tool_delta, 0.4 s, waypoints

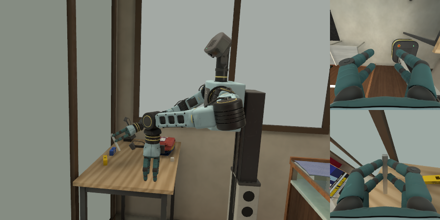R -291 434 1520, -81 37 -46, -34 36 87, 5, tips 18 -10 130, 19 11 131, -19 11 130, -19 -10 130. L -39 419 963, -1 100 0, 6 0 100, 45, tips 18 30 131, 19 -31 131, -19 -31 131, -19 31 131. Base. Camera 1450, 1 16 99, 100 -4 0

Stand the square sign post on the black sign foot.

R579612428466544470495t500521489i500464474m500466476r500535475 L500500500500500500499t500500500i500500500m500500500r500500500 B500500500
